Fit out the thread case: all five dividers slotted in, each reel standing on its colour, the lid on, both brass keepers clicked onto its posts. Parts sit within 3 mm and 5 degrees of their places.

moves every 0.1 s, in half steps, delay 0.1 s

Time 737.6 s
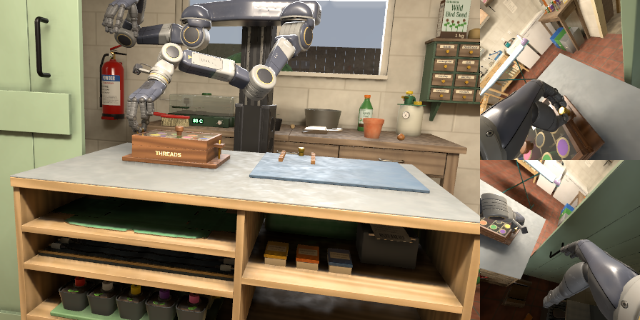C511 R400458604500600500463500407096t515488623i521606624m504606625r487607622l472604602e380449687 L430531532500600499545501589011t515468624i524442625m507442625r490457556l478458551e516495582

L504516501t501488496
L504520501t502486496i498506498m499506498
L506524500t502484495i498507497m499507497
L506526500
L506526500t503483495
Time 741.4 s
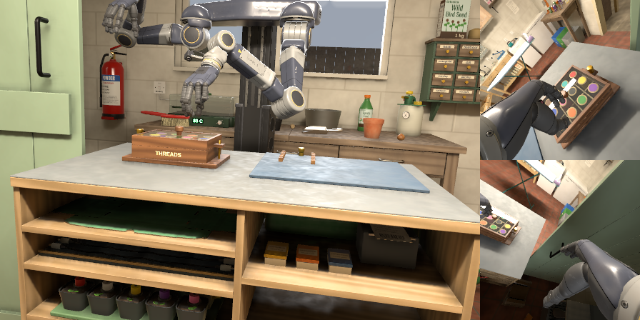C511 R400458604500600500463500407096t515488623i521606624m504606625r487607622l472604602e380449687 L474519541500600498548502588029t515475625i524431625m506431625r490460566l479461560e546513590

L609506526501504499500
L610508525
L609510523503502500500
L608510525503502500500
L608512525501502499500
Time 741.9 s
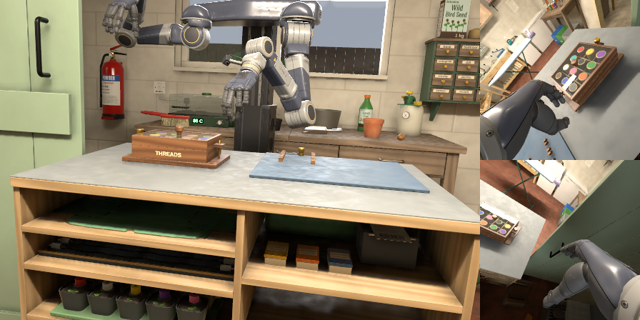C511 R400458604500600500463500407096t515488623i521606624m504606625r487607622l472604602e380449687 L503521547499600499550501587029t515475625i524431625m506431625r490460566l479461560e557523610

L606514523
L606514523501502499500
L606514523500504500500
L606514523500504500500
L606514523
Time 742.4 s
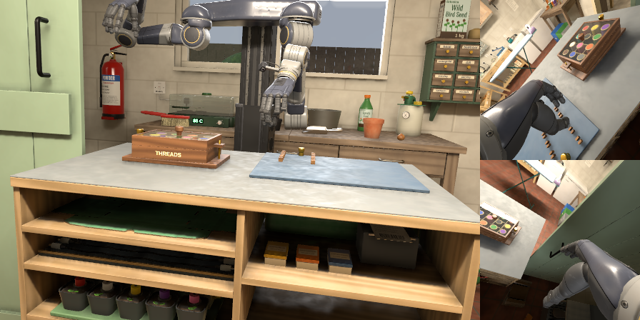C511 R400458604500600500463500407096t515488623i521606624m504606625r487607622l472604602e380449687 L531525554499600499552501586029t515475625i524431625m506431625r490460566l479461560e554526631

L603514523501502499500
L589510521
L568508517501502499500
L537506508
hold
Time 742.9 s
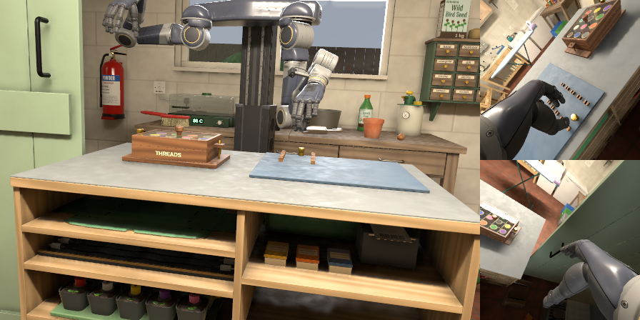C511 R401458604500600500463500407096t515488623i521606624m504606625r487607622l472604602e380449687 L552527558499600500553500585029t515475625i524431625m506431625r490460566l479461560e551526634

L503500500
L501498501
L501502501
L501520501
L501542501
L503552503
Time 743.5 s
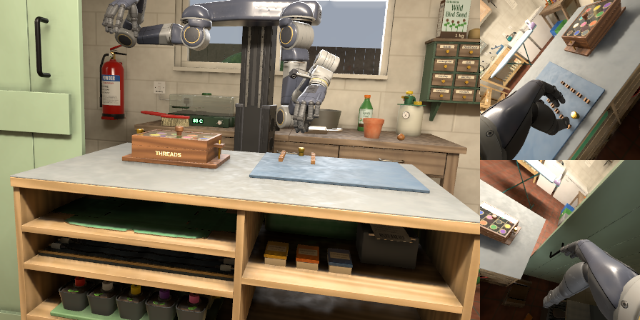C511 R400458604500600500463500407096t515488623i521606624m504606625r487607622l472604602e380449687 L552531558500600500553500585029t515475625i524431625m506431625r490460566l479461560e549526637

L503554503
L501550501
L501540501
L501522501
hold
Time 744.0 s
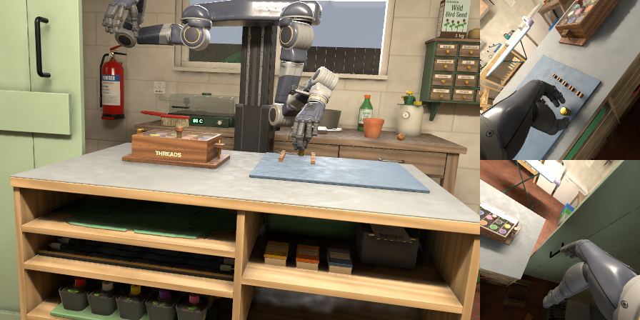C511 R400458604500600500463500407096t515488623i521606624m504606625r487607622l472604602e380449687 L552543558500600500553500585029t515475625i524431625m506431625r490460566l479461560e544525643

hold
Lt500495500i500504500m500503500
Lt500494500i500505500m500504500
Li500505500m500504500
Lt500495500i500505500m500504500
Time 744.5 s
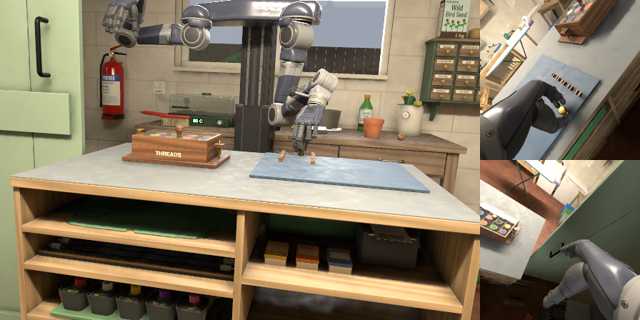C511 R400458604500600500463500407096t515488623i521606624m504606625r487607622l472604602e380449687 L552544558500600500553500585020t515470625i524436625m506435625r490460566l479461560e544525643

Lt500495500i500505500m500504500
Lt500495500i500505500m500504500
Lt500500499i500501500m500504501
Lt500500499m500504500
Lt501492498i499504499m500501499
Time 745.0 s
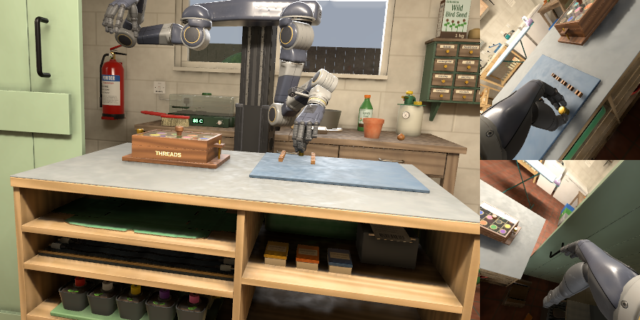C511 R400458604500600500463500407096t515488623i521606624m504606625r487607622l472604602e380449687 L552543558500600500553500585014t515469624i524439626m506440626r490460566l479461560e544525643

Lt501485496i499507498m500503498r500500497l501500498
Lt501485496i499507498m500503498
Lm500505498r500500497l501499497
Lt501488497r500500497l501500497
Lr500500497l501500497
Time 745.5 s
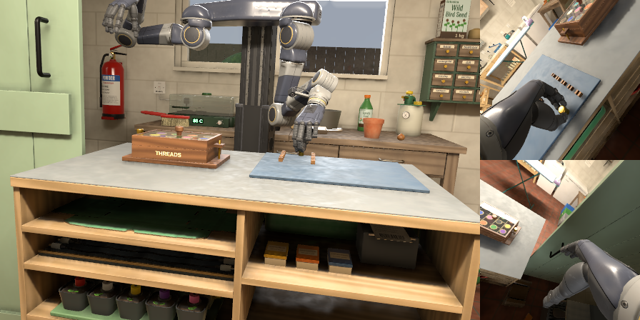C511 R400458604500600500463500407096t515488623i521606624m504606625r487607622l472604602e380449687 L552543558500600500553500585011t515465624i524440626m506439625r490460562l479461556e544525643

Lr500500497l500500498
L501496501r500500497l500500498
L501470501
L503442500t502488496i498508497r500499498l500499498
L503418500
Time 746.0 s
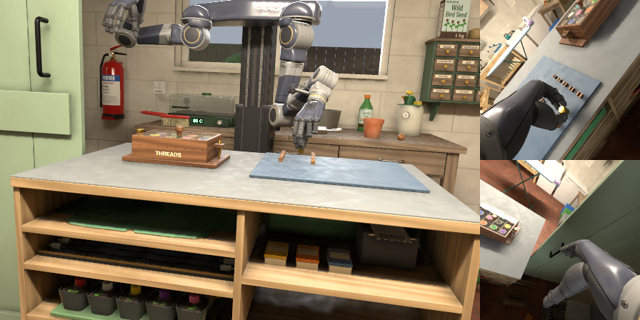C511 R400458604500600500463500407096t515488623i521606624m504606625r487607622l472604602e380449687 L552537558500600500553500585011t515465625i524440626m506439625r491460558l479461553e547525640

L499406499
L480414489500494500500t502487496m500506497r499499499l500499499
L459432476500488500500t502486495e552496436
L436462462500482500500t502484495i498509497m500507497l500499499e538494450
L422488454499478501500t502483494i498510497r500499499l500499499e520494460
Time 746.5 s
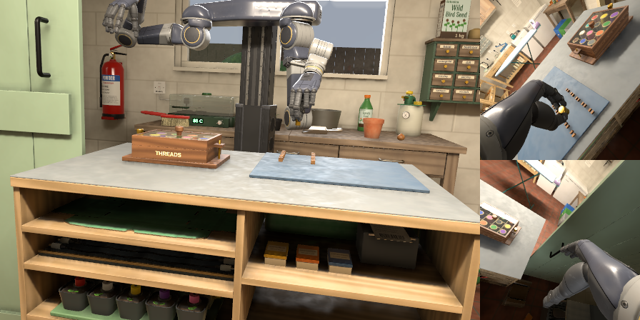C511 R401458604500600500463500407096t515488623i521606624m504606625r487607622l472604602e380449687 L543518553501600500546500589011t515465624i524440625m506439625r490459557l478459552e559525624

L413500451499476501500t502485495i498509497
L415504450499474501500t502483494i498510497m499507497r500498499
L415504450499474501500
L415502450499476501500
L415502450499476501500
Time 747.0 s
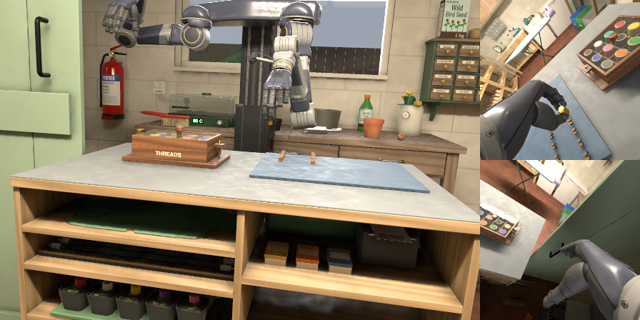C511 R400458604500600500463500407096t515488623i521606624m504606625r487607622l472604602e380449687 L519519539500600500524500597010t515465624i524440626m506439625r490457556l478458551e560522608

L416502451499476501500
L416500451497476503500
L416502451497476503500
L416508451499476501500
L423514455499476501500
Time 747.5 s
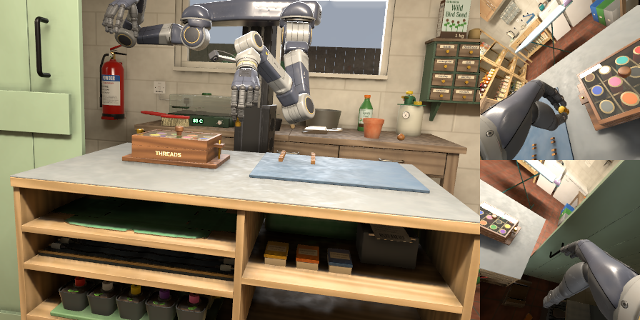C511 R400458604500600500463500407096t515488623i521606624m504606625r487607622l472604602e380449687 L493520523500600499500501600010t515465624i524440626m506439625r490457556l478458551e549513589

L450530471499484501500
L479542487
L497530500499498501500
hold
L504500501
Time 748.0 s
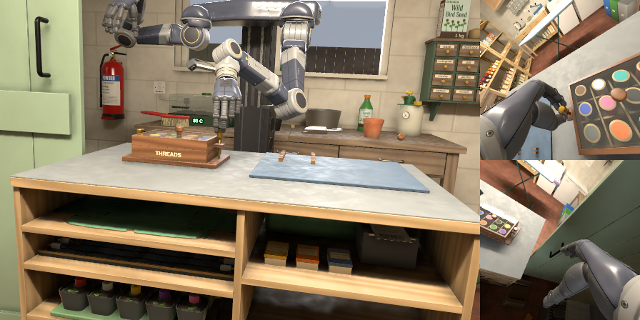C511 R400458604500600500463500407096t515488623i521606624m504606625r487607622l472604602e380449687 L488527521500600498494502600010t515465624i524440626m506439625r490457556l478458551e545512588

hold
hold
L503504500
L504508501
L504508501e506498497
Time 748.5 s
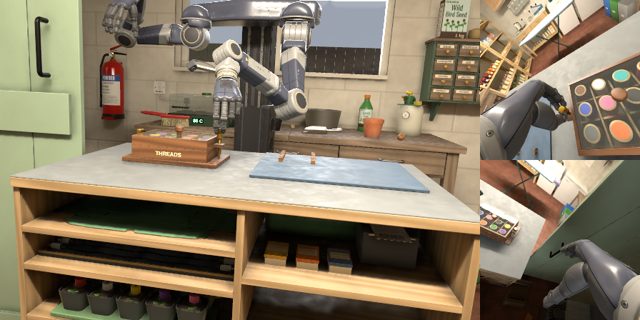C511 R400458604500600500463500407096t515488623i521606624m504606625r487607622l472604602e380449687 L488528520500600498494502600010t515465624i524440626m506439625r490457556l478458551e545512588

L503508503
L503508503
L504510501
L503506500
hold
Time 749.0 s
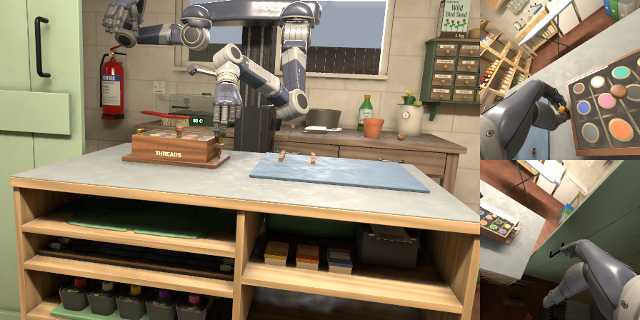C511 R400458604500600500463500407096t515488623i521606624m504606625r487607622l472604602e380449687 L488531520500600498494502600010t515465624i524440626m506440625r490457556l478458551e546513589

hold
hold
L504502501t502484495
L504504501
L501508501
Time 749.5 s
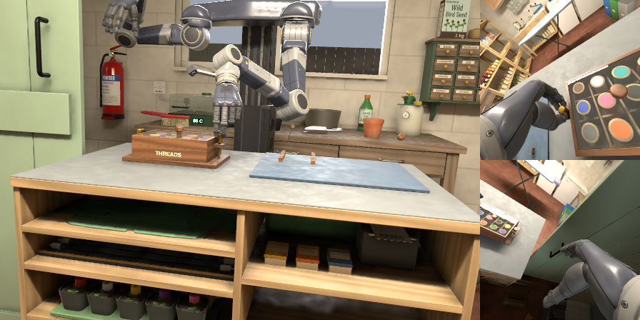C511 R400458604500600500463500407096t515488623i521606624m504606625r487607622l472604602e380449687 L488531520500600498494502600010t515465624i524440626m506440625r490457556l478458551e546513589

L501512501
L503516503
L504520501503500500500
L503524500
L503526500
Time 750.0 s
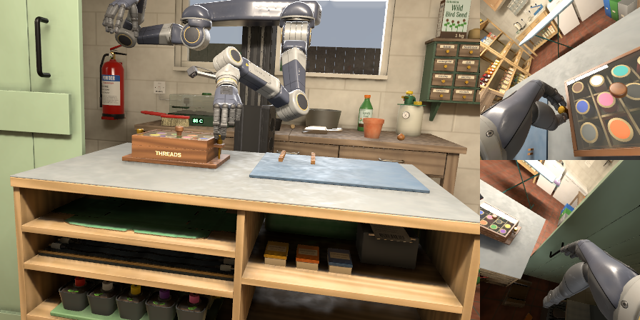C511 R400457604500600500463500407096t515488623i521606624m504606625r487607622l472604602e380449687 L488532520499600497494503600010t514466624i523441626m506440624r490457556l478458551e546513590

Lt502482494i499509497
hold
L504516501
L504508501
L503502500
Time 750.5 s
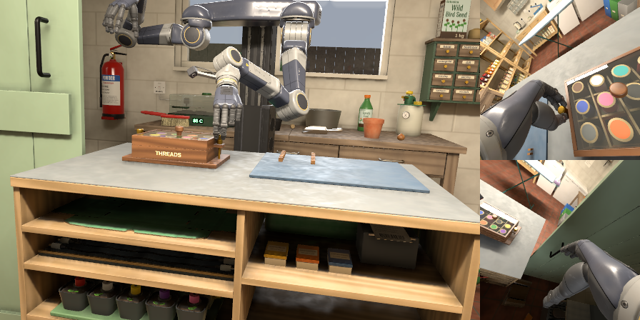C511 R400458604500600500463500407096t515488623i521606624m504606625r487607622l472604602e380449687 L488532520499600498494502600010t514466624i524441625m505440624r490457556l478458551e546513590

L501496501
L503494503
L504492501
Lt502484494i498508497m500506497
L503492500t502483494i498509497
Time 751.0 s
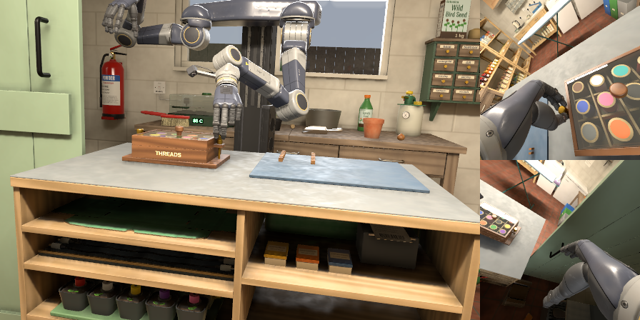C511 R400458604500600500463500407096t515488623i521606624m504606625r487607622l472604602e380449687 L488531520500600499494501600010t515465624i524441626m506440624r490457556l478458551e546513589

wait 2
Lt501487496i498507498m500505498
Lt500496499i499502499m500502499
Lt500501500i500499500m500499500
L503494503t500502500i500498500m500498500
Lt500503500i500496500m500496500
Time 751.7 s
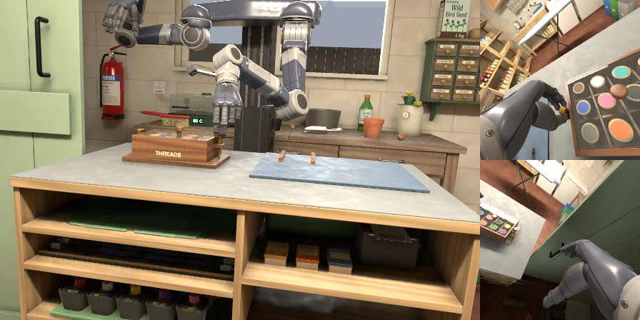C511 R400458604500600500463500407096t515488623i521606624m504606625r487607622l472604602e380449687 L488530520500600498494502600014t514467625i524439626m506438625r490457556l478458551e546512589

Lt500504500i500496500m500495500
Lt500507500i500493500m500493501r500502503l500502504
Lt501506500m500496501r500503504l500501503
Lr500501505l501502506
Lm501500500r500501503l501500503
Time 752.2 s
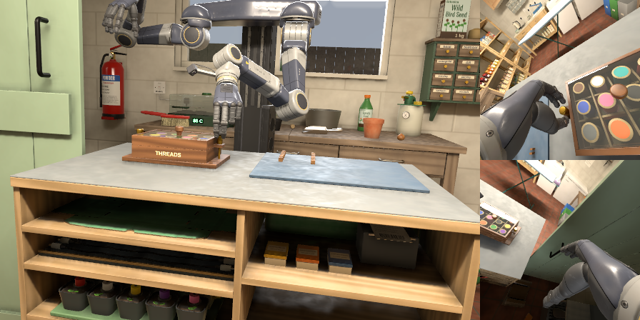C511 R400458604500600500463500407096t515488623i521606624m504606625r487607622l472604602e380449687 L488531520500600499494501600028t515475625i524431626m506432625r490459561l478460556e546513589

Li499500500l500500503
Lr500500502l500500502
L501496501r500500502
L501474501r500500502
L504450504r500500502l501500501
L511432517r500500502
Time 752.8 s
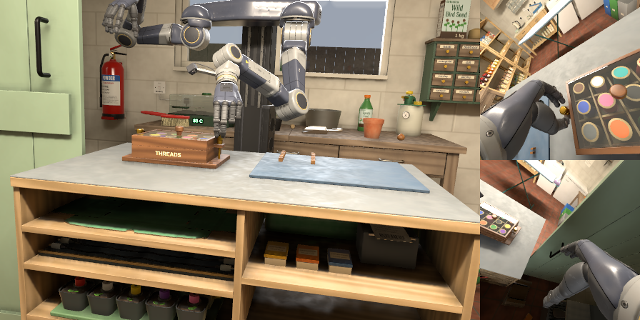C511 R400458604500600500463500407096t515488623i521606624m504606625r487607622l472604602e380449687 L488527521500600499494501600029t515475625i523431626m507432625r490460564l478460558e545511587

L520426531t500503500i500497500m500496500r500500502
L529432548t500511500i500489500m500488500l500501501
L537442559t500515500i500485500m500485500e511500497
L540450565e511502500
L537452562500500500500e500504506
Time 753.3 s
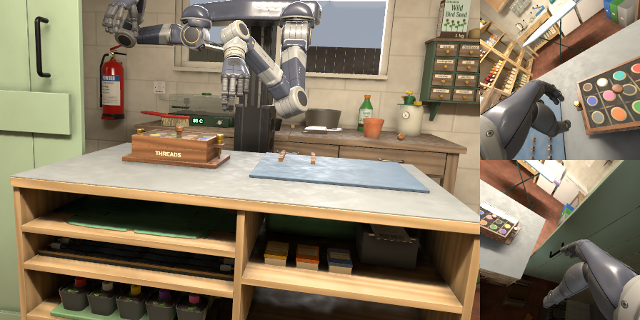C511 R400458604500600500463500407096t515488623i521606624m504606625r487607622l472604602e380449687 L495509532499600498494502600053t515487625i523419626m507419625r490460566l479461560e546510586

L524460547499500501500e456516533
L517476531500500500500e423526559
L516488524503500497500e421522563
L511494517e448510541
L509498508
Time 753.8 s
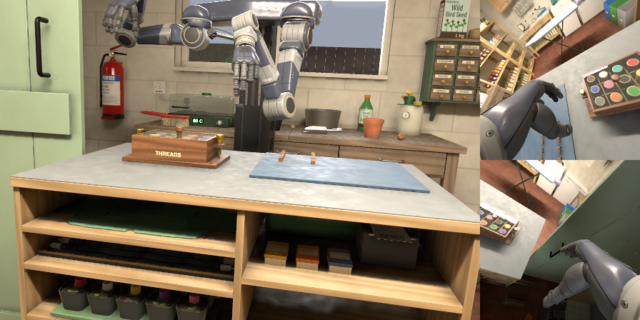C511 R400458604500600500463500407096t515488623i521606624m504606625r487607622l472604602e380449687 L500502542499600498494502600060t515491625i523416626m507416625r490460566l479461560e532515598

hold
hold
hold
hold
hold
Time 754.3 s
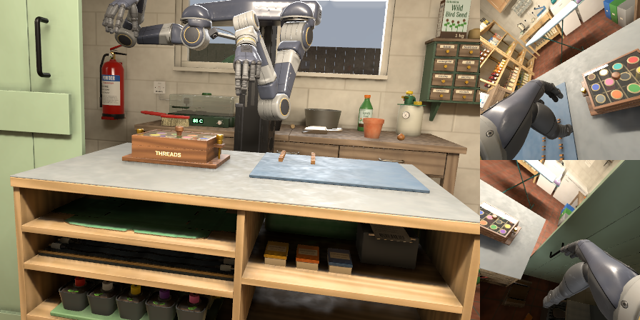C511 R400458604500600500463500407096t515488623i521606624m504606625r487607622l472604602e380449687 L501502542500600498494502600060t515491625i523416626m507416625r490460566l479461560e532515598

L501500501
hold
hold
hold
hold
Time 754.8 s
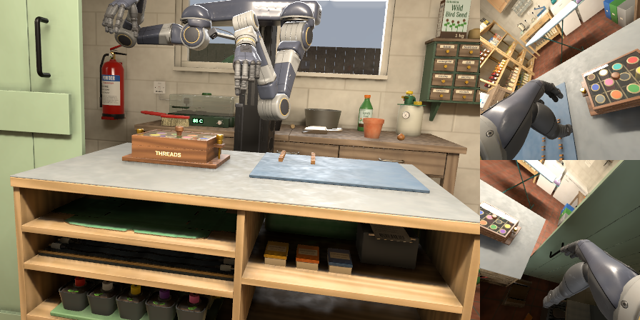C511 R400458604500600500463500407096t515488623i521606624m504606625r487607622l472604602e380449687 L500502542500600498494502600060t515491625i523416626m507416625r490460566l479461560e532515598

hold
hold
hold
hold
hold
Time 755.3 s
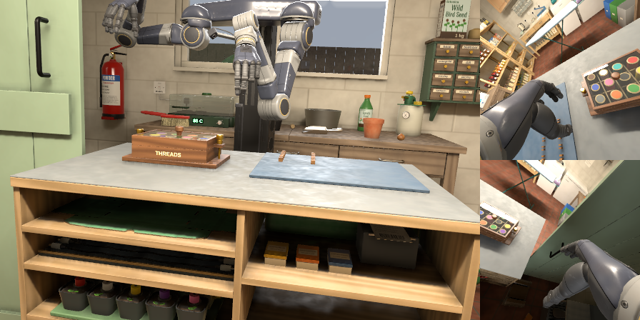C511 R400458604500600500463500407096t515488623i521606624m504606625r487607622l472604602e380449687 L500502542500600498494502600060t515491625i523416626m507416625r490460566l479461560e532515598

done
